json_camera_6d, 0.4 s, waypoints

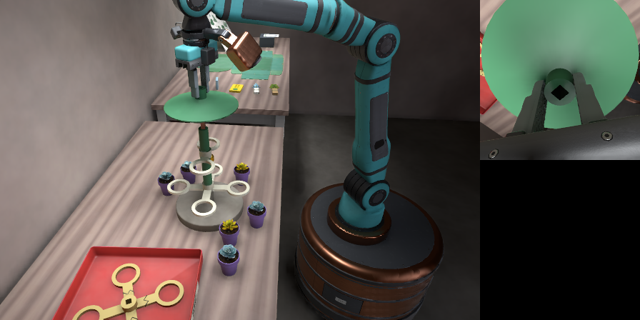R -105 -184 875, 1 83 56, 56 -47 68, 31. Base. Camera 747, -1 -83 -56
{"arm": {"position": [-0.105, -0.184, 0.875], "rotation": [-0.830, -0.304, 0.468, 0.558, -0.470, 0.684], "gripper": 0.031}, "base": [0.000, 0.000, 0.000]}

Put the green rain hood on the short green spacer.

{"arm": {"position": [-0.105, -0.168, 0.887], "rotation": [-0.820, -0.318, 0.476, 0.572, -0.461, 0.678], "gripper": 0.025}, "base": [0.000, 0.000, 0.000]}
